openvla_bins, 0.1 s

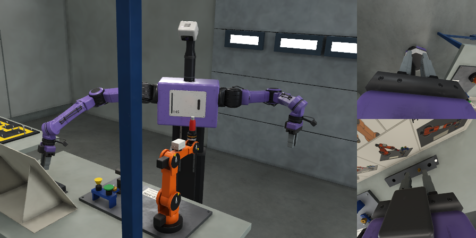R -716 252 1801, -21 97 14, -66 -25 71, 32. L 582 129 1725, -4 95 30, -64 21 -73, 26. Base. Camera 925, 3 -95 -31

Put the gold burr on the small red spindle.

127 130 129 129 130 129 86 128 128 128 128 128 128 69 128 128 128
